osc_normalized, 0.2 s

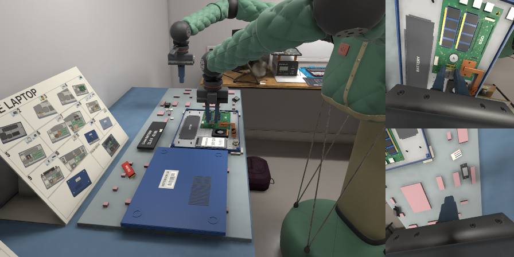R 763 -286 125, 0 0 -100, 95 -31 0, 0. L 693 11 52, 0 0 -100, -96 30 0, 21. Base. Camera 921 911 467, -15 -89 -44, -98 18 -1

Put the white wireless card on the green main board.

[0.000, 0.000, 0.000, 0.000, 0.000, 0.000, 0.99, 0.001, -0.004, -0.032, 0.000, 0.000, 0.007, 1.00, 0.000, 0.000, 0.000]
